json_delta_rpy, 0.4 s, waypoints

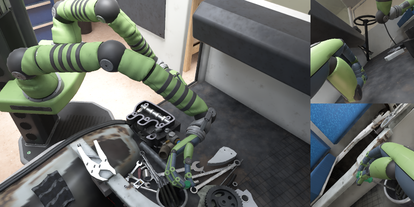R 701 -631 202, 22 -95 -24, -97 -23 -1, 14, tips 14 41 145, 23 70 144, 5 70 143. L 696 -82 65, 57 -51 -64, -45 46 -77, 0, tips 22 -47 91, 15 -41 144, 6 -33 81. Camera 612 -1008 868, -4 73 -69, 100 6 1

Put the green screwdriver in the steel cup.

{"right": {"position": {"x": 4.9, "y": 5.4, "z": -25.0}, "rotation": {"roll": 0.0, "pitch": 0.1, "yaw": 0.0}, "grip": 0.00, "thumb": {"thumb_x": 0.8, "thumb_y": 14.5, "thumb_z": -2.6}, "index": {"index_x": -0.9, "index_y": -9.2, "index_z": -2.4}, "middle": {"middle_x": 0.6, "middle_y": -9.6, "middle_z": -3.7}}, "left": {"position": {"x": 0.7, "y": 0.1, "z": 0.2}, "rotation": {"roll": -0.1, "pitch": 0.5, "yaw": 0.0}, "thumb": {"thumb_x": -0.1, "thumb_y": 0.2, "thumb_z": 0.0}, "index": {"index_x": -0.1, "index_y": -0.5, "index_z": 0.1}, "middle": {"middle_x": -0.1, "middle_y": 0.0, "middle_z": -0.2}}}
